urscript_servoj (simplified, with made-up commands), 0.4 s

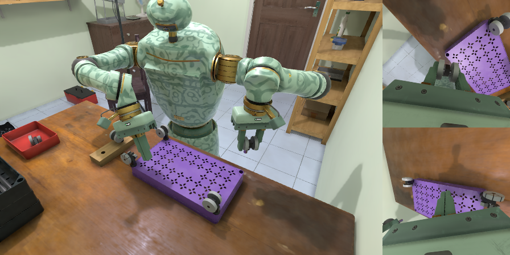R joints 118 0 -86 71 -112 79 -137, 625 145 129, 19 44 -88, 16 -89 -42, 0. L joints 122 79 -80 114 151 -136 117, 482 405 153, 1 -1 -100, 51 -86 1, 36. Torso joints 99. Base. Camera 983 458 549, -74 -35 -57, -43 90 0
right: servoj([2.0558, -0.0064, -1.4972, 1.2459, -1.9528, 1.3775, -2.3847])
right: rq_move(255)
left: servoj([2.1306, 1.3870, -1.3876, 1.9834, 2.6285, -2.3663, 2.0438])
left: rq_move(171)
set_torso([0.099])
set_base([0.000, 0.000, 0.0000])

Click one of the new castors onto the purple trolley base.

right: servoj([2.0557, -0.0064, -1.4969, 1.2467, -1.9528, 1.3773, -2.3843])
right: rq_move(243)
left: servoj([1.9805, 1.3887, -1.3869, 2.0108, 2.4091, -2.1571, 1.8967])
left: rq_move(194)
